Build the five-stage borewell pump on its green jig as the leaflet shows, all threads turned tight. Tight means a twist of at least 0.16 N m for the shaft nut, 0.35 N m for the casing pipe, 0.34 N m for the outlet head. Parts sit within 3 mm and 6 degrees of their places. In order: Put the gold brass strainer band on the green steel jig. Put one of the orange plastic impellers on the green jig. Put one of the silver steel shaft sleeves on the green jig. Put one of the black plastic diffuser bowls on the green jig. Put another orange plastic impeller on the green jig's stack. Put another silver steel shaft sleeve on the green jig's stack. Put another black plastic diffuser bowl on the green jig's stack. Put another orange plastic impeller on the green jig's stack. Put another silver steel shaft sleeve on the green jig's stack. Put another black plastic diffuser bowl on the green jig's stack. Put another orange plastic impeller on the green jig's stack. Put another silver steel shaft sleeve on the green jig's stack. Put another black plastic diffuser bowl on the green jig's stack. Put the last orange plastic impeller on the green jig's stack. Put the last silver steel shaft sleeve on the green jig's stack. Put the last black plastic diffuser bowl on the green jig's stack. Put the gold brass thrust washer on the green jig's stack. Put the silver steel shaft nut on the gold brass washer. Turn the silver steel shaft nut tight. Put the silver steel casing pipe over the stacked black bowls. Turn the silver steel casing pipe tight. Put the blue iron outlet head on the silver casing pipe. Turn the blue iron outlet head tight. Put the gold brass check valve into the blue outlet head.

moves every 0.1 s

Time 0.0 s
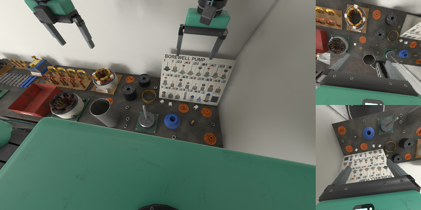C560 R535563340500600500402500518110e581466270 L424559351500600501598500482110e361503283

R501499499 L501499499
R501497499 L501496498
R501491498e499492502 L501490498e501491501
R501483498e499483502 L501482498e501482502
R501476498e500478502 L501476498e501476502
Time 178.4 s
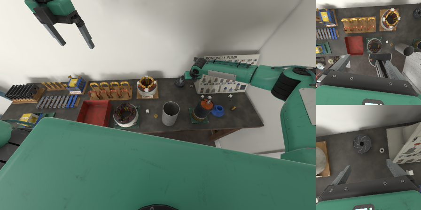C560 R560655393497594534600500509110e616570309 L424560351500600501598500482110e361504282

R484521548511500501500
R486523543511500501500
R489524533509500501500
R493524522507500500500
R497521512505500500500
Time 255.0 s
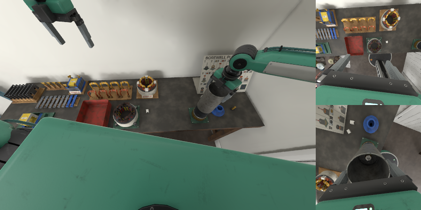C560 R578618336500600500551500414103e648542277 L424558351500600501598500482110e360503282

R499523498e497511507
R499523498e498511506
R500523498e496512507
R500520498e498510505
R500517498e497507505
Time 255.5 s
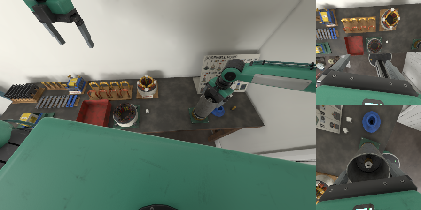C560 R578633336500600500551500414103e647548280 L424559351500600501598500482110e360503282

R500513498
R500508498
R500502498
R500499498
hold
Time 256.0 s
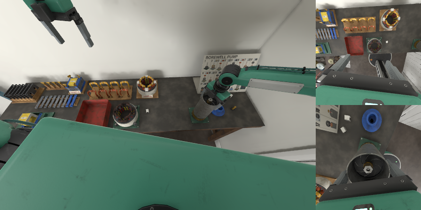C560 R578637335500600501551500414103e646550280 L424558351500600501598500482110e360503282

hold
R500498498
R500500498
R500502498
R500503498
R500503498
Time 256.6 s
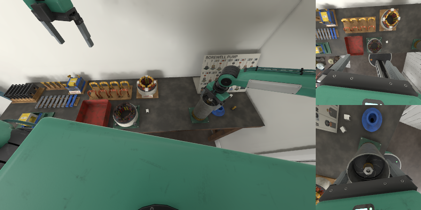C560 R579639336500600501551501414103e646551281 L424558351500600501598500482110e360503282

R500496498500500500500
hold
hold
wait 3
R499496498
R499496498499500499500
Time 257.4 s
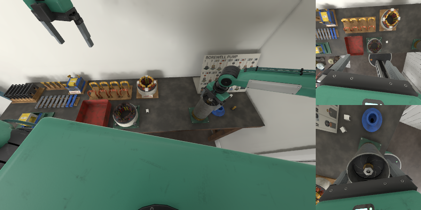C560 R578639336500600501551501414103e646551280 L424558351500600501598500482110e360503282

hold
R499496497499515499500
R499496497499536499500
R499496497499549499500e500501501
R499496497499552499500e499501502
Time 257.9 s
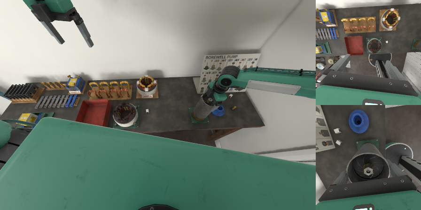C560 R578639335500600501510501401103e646552280 L424558351500600501598500482110e360503282

R499496497500553499500e499502502 Le502499503
R499496497500553499500e499503502 Le502499503
R499496498500553500500e499504501
R499496498500553500500e500504501
R499496498500553500500e498501501
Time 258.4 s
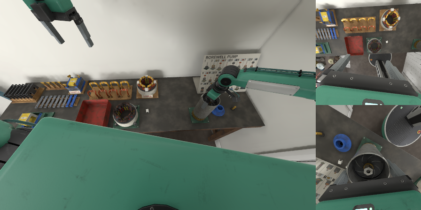C560 R578640335500600500418500442103e647554280 L424558351500600501598500482110e360504282

R499496498500553500500e500502501
R499496498501552499500e500504500
R499496498501552499500e500503501
R499496498501553499500e499501501
R499496498500553499500e499503501
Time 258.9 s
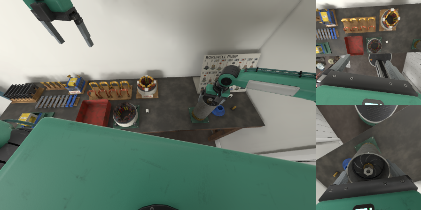C560 R578639335499600500403499526103e647555279 L424558351500600501598500482110e360503282

R499496498500551499500e498504502
R499496498500552498500e499503502
R499496498500553498500e499502502
R499496498500553499500e499503502 Le503499503
R499496498500552499500e498502502 Le502498503
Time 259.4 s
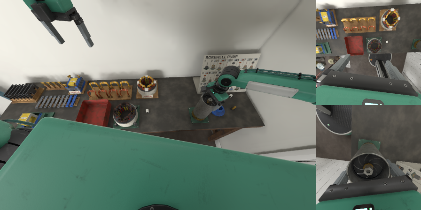C560 R578639336499600501465499594103e648557279 L424558351500600501598500482110e360503282

R499499497500552499510e499502502
R499499497500536499500
hold
R500499500500487500500
R501500500499463500500
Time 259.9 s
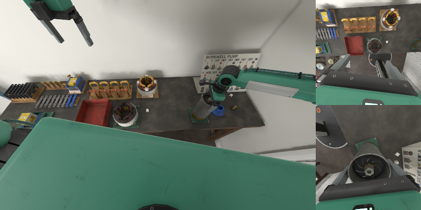C560 R578638336500600500501500600110e648557279 L424557351500600501598500482110e361503282

R501500499499449500500e498497503
R500500499500445500500
R500499499500444501500e499494502
R500500498499445500500
R501499499500445500500
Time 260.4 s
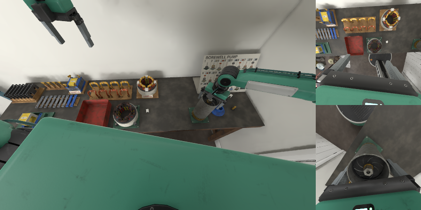C560 R578639336501600500416500555110e647556280 L424558351500600501598500482110e361503282

R500499499500445500500e499497502
R501499499500445500500
R500499499499444500500
R500499499499444500500e499496503
R500499499500445500500
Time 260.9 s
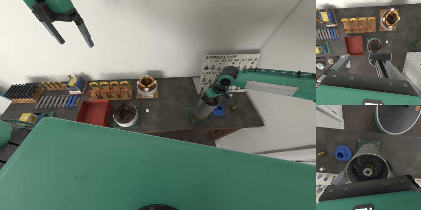C560 R578640336500600500405500468110e647555280 L424558351500600501598500482110e361503282

R500499499500445501500
R501500498499445500500e498496502
R501499499500444500500
R500499499500444500500
R500499499500445500500e498495503
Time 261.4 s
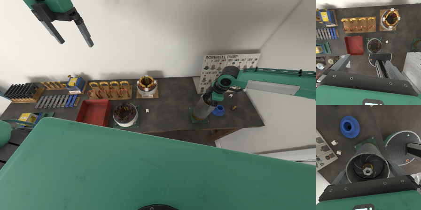C560 R578639336500600500477500403110e647553281 L424558351500600501598500482110e361503282

R500499499499446500500
R500499499499446500500
R500500498500445500500
R500499499500444501500e499497501
R500499499500445501500
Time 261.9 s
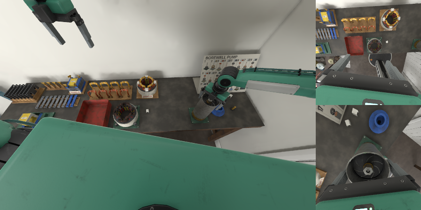C560 R578640336500600500577500436110e646551281 L424558351500600501598500482110e360503282

R500498499500445500500e497497503
R500498499500445500500
R500499499500445500500e498495503
R501499499500447500500
R501500499500460500500
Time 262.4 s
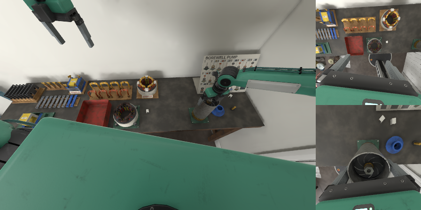C560 R578640336501600500596499527110e646549282 L424558351500600501598500482110e361503282

R501501498499482500500
R500499499
hold
R500499499501501500484
hold
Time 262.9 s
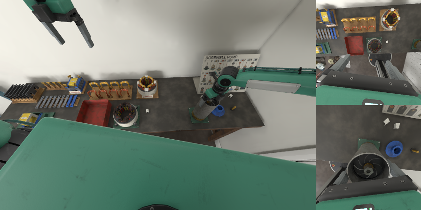C560 R579640336501600500594499535102e646549282 L424558351500600501598500482110e360503282

R499499499500500501500
hold
R499499499500501500500
R499499499500516500500
R499499499500538500500e498502502
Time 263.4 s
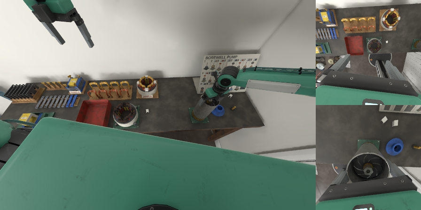C560 R578640336500600500598500520102e646550282 L424558351500600501598500482110e360503282

R499499499500552500500
R499499499500555499500
R499499499501554499500e499503502
R499499499501554499500
R500499499500554499500e499501502
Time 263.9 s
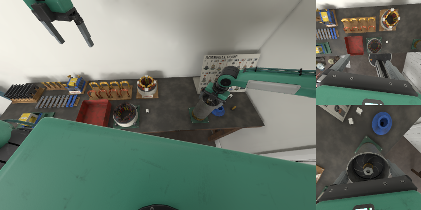C560 R578640336500600501576501435102e646551281 L424558351500600501598500482110e360503282

R500500499500555500500
R500500499500554500500e498503502
R500500499500554500500 Le502499502
R500500498500555500500
R500500498500555500500
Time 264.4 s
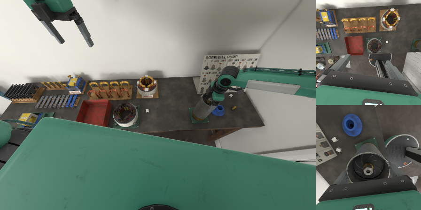C560 R578640336500600500476500403102e646551281 L424558351500600501598500482110e361503282

R500500498500554500500
R500500498500555500500
R500500498500555500500e499502501
R500500498500554499500
R500500498501554499500
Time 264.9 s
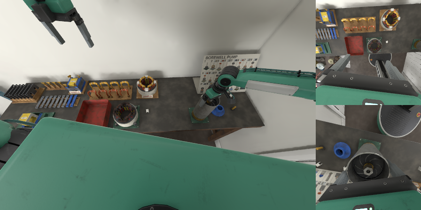C560 R578640336500600500405500468102e647554280 L424558351500600501598500482110e360503282

R499500498501555499500e500504501
R499500498500555499500
R499500498500554499500
R499500498500554499500e500502501
R499500498500555499500
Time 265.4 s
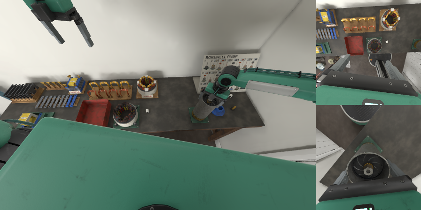C560 R578639336499600500416499555102e647556280 L424558351500600501598500482110e360503282

R499500498500555499500
R499500498500555499500e499503502
R499499498500554499500
R498499498500554499510
R498499498500539499500
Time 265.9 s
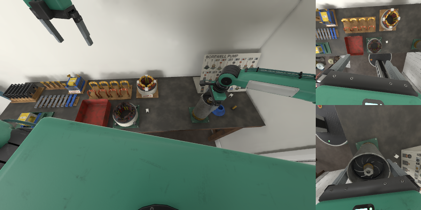C560 R578638336500600500509500600110e648557279 L424556351500600501598500482110e361503282

R499499498500517500500
R500499499500488500500
R501500499500463500500e498495503
R501500500500448500500
R500499500500445500500
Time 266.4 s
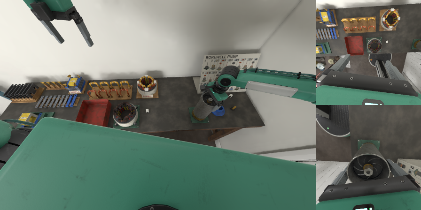C560 R578639336500600501463500593110e647557280 L424557351500600501598500482110e361503282

R500500498499444500500e498498503
R500499498499444500500
R501499499500445500500e498495503
R501499499500445500500
R500499499499445500500
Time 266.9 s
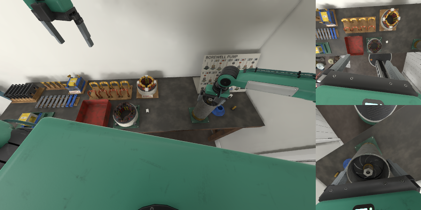C560 R578639336501600500402500518110e647555280 L424558351500600501598500482110e361503282

R500499499499444500500e498497504
R500499499500444501500
R500499499500444501500e499494501
R501500498500446500500
R500499499500445500500
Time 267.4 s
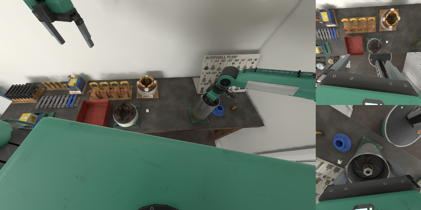C560 R578640336500600500425500434110e647554281 L424558351500600501598500482110e361503282

R500499499499444500500e498497503
R500499499499444500500
R500499499500445500500
R500500499500445500500e498496502 Le503499502
R500499499500445500500
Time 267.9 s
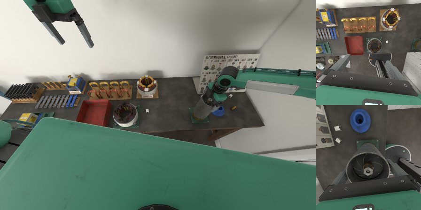C560 R578640336500600500526500404110e646552281 L424558351500600501598500482110e361503282

R500499499500445500500
R500499499500445501500e499497501
R501499499500445501500
R501499499500445500500
R500499499500445500500e498495503
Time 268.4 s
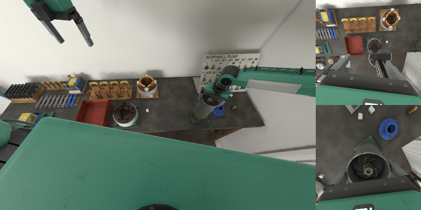C560 R578639336500600500596500471110e646550281 L424557351500600501598500482110e361503282

R500500499500444500500
R500499499500446500500
R500500498499461500500
R500499499500482500500
hold
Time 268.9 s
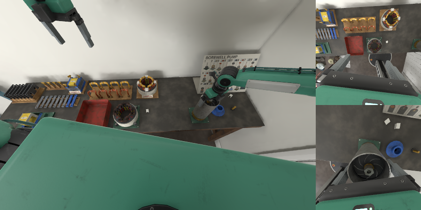C560 R578640336500600500594500535110e646549282 L424558351500600501598500482110e361503282

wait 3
R501500499
hold
hold
R501499499500500500484
hold
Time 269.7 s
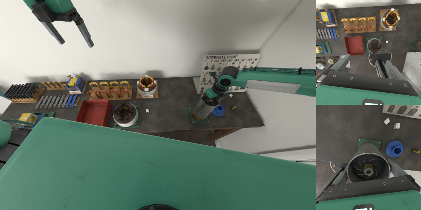C560 R579640336500600500594500535107e646550282 L424558351500600501598500482110e361503282

hold
hold
hold
R500499499500516500500e498498502
R500499499500538500500
R500499499500551500500
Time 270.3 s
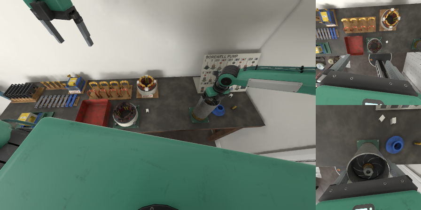C560 R579639336500600500598500520103e646548282 L424557351500600501598500482110e361503282

R500499499500555500500e500502501
R500499499501555499500
R500499499500554499500
R500499499500555499500e499505501
R500499499500554499500
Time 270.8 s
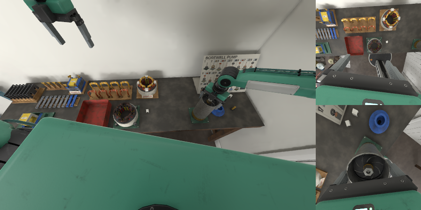C560 R579640336500600501562501421103e646551281 L424558351500600501598500482110e361503282

R500499499500555499500e499502502
R500499499500554499500
R500499499500555499500e498501503
R500499499500555500500
R500499499500555500500
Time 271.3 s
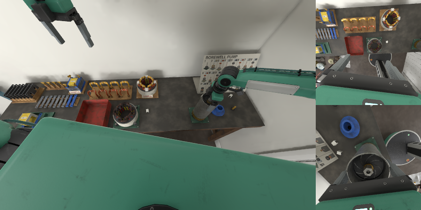C560 R579640336500600500467500406103e647553281 L424558351500600501598500482110e361503282

R500499499500555500500e499504501
R500499499500555500500
R500499499500555499500e500502501
R500499499500554499500
R500499499500554499500e500501501
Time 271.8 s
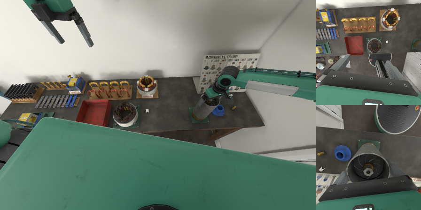C560 R578640336500600500402500478103e647555280 L424558351500600501598500482110e361503282

R500499499500554499500
R500499499500555499500
R500499499500555499500e499502502
R500499499500554499500
R500499499500554499500
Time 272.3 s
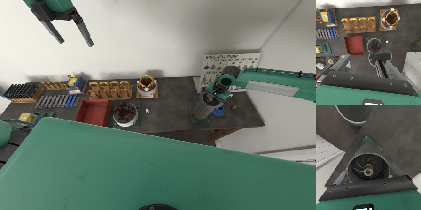C560 R579639336499600500429499571103e647555280 L424557351500600501598500482110e361503282

R500499499500555499500
R500499499500555499500e498504502
R500499499500553499510
R500499499500538499500
R500499498499517499500
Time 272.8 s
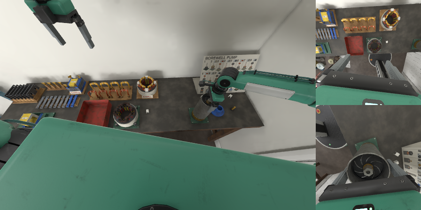C560 R579641336500600501513499599110e648560279 L424559351500600501598500482110e361503282

hold
R500499499500499500500
R500500499500484500500e499495503
R500500499500462500500
R500499499500449500500
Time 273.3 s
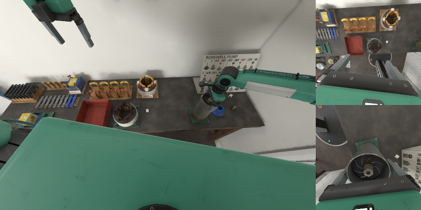C560 R578640336500600500492500600110e647557280 L424558351500600501598500482110e361503282

R500498499500445500500e499495502
R501499498500444500500
R501499498499444500500
R500500499499445500500e498496504
R500499500500445501500
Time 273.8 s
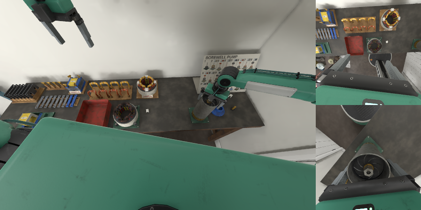C560 R579640336501600500411500546110e647556280 L424558351500600501598500482110e361503282

R500499499500444501500
R501499499500445500500e498496503
R500500499500445500500
R500499499500445500500
R500500498499445500500e498496502
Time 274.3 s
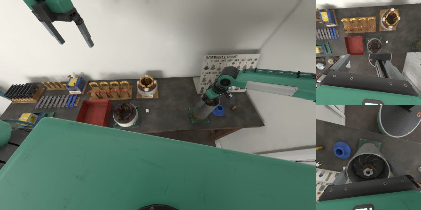C560 R578640336500600500414500449110e647554280 L424558351500600501598500482110e361503282

R501499499500446500500
R500499499500446500500
R500499499500445500500e498495503
R500499499500445500500
R500499499500445500500
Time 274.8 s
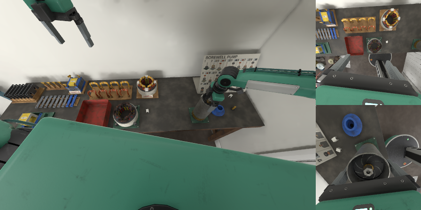C560 R579640336500600500496500400110e646552281 L424558351500600501598500482110e361503282

R500500498499445500500
R500499499499445500500e498497503
R501499499500445500500
R500499499500445500500e499494502
R500499499500445500500
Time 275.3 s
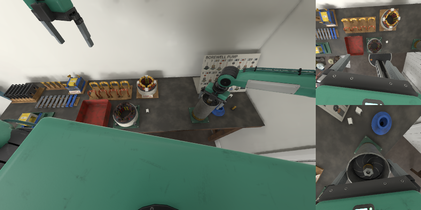C560 R579640336501600500582500443110e646550282 L424558351500600501598500482110e361503282

R500499500500444501500
R501500499500445501500e499497501
R501499499500446500500
R500499499500461500500
R500499499500483500500
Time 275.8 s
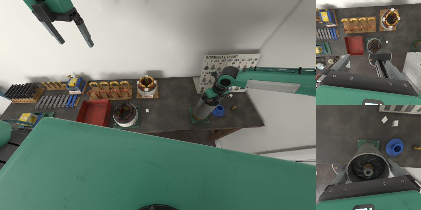C560 R579640336500600500595500532110e646549282 L424558351500600501598500482110e361503282

R500499499500496500500
hold
R500499498500500500484
hold
hold
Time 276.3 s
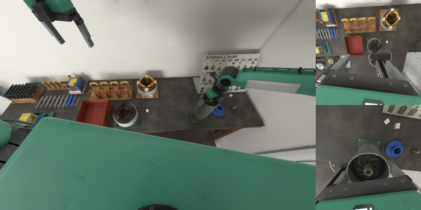C560 R579640336500600500594500535103e646549282 L424558351500600501598500482110e361503282

hold
R500500499500501500500
R500500499500516500500
R500500499500536500500e499502501
R500500499500548500500
R500500499500550500500
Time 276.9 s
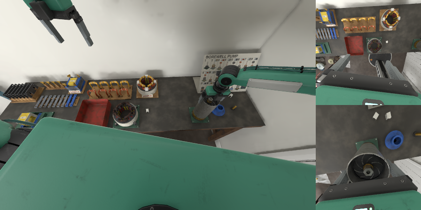C560 R579639336500600500600500493103e646548282 L424557351500600501598500482110e361502282

R500500499501551499500e499503502
R500500499501552499500
R500500499500552499500e499502502
R500500499500552500500
R500500499500551500500e498503502
